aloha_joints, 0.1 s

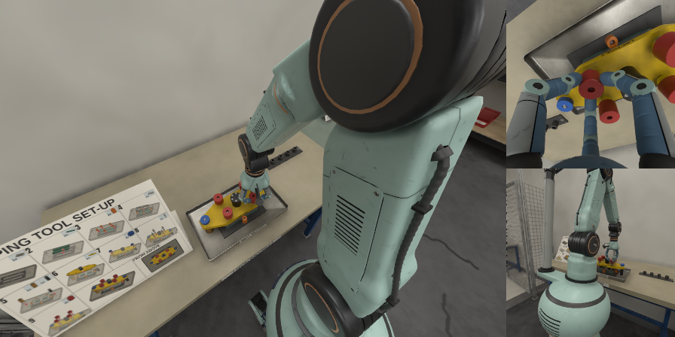R joints 6 6 135 3 32 -42, 316 -32 128, 1 1 -100, 84 54 2, 29, tips 0 -22 147, 19 11 146, -20 12 147. Torso joints 287. Base. Camera 35 166 694, 53 -37 -77, -57 -82 0
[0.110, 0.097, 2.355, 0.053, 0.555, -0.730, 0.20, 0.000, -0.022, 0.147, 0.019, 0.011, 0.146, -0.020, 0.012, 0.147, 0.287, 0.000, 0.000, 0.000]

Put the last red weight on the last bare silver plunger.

[0.110, 0.096, 2.356, 0.052, 0.556, -0.729, 0.25, 0.000, -0.027, 0.147, 0.023, 0.014, 0.146, -0.024, 0.014, 0.147, 0.287, 0.000, 0.000, 0.000]
